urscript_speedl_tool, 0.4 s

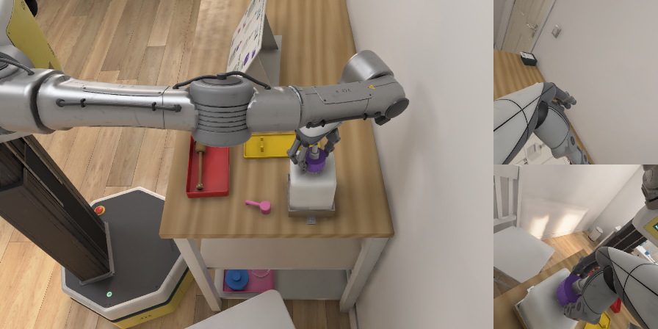R 105 740 547, 0 100 0, -94 0 -34, 46, tips 13 19 134, 29 80 135, 8 82 136, -11 47 60. L -101 478 1023, 73 34 -59, -56 -19 -81, 104, tips 9 10 133, 25 -112 135, 7 -113 135, -11 -113 131. Base. Camera 927, -6 81 58, 100 8 0

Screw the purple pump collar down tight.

speedl(in_tool([0.000, 0.000, -0.001, 0.00, 0.00, 0.00]), a=5) # right
rq_move(135) # right
set_thumb([-0.004, -0.033, 0.004]) # right
set_index([0.005, 0.019, 0.003]) # right
set_middle([0.002, 0.020, 0.004]) # right
set_ring([0.000, 0.000, 0.000]) # right
speedl(in_tool([0.000, 0.000, 0.000, 0.00, 0.00, 0.00]), a=5) # left
rq_move(0) # left
set_thumb([0.000, 0.000, 0.000]) # left
set_index([0.000, 0.000, 0.000]) # left
set_middle([0.000, 0.000, 0.000]) # left
set_ring([0.000, 0.000, 0.000]) # left
set_base([0.000, 0.000, 0.000])
